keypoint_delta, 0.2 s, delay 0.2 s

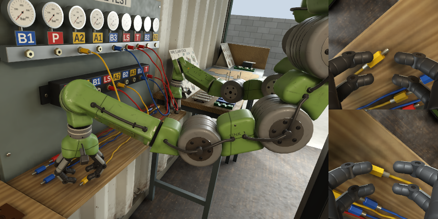R 78 435 1097, -7 100 -2, 24 0 -97, 26, tips 18 -21 131, 18 21 130, -18 21 130, -18 -21 130. L -199 435 525, -4 100 7, -91 -1 -42, 27, tips 19 22 131, 18 -21 131, -18 -21 131, -18 21 130. Base. Camera 452, 4 36 93, 100 -10 0

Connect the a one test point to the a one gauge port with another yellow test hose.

R507487491493496524471501506t500496500i500505500m500505500r500495500 L512488500476495489477499519t500504500i500496500m500495500r500505500 B500500500
